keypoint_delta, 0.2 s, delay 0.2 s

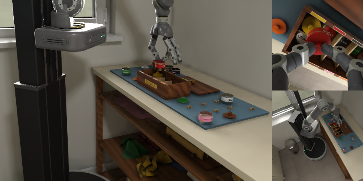R 136 358 1534, 1 100 -1, 85 -2 -52, 9, tips 0 -16 175, 30 95 176, 0 16 177, -30 96 176. Base. Camera 516, 1 33 94, 100 -4 0

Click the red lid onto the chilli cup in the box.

R523501468512500494493500499t500516493i500500500m500476489r500500500 B500500500
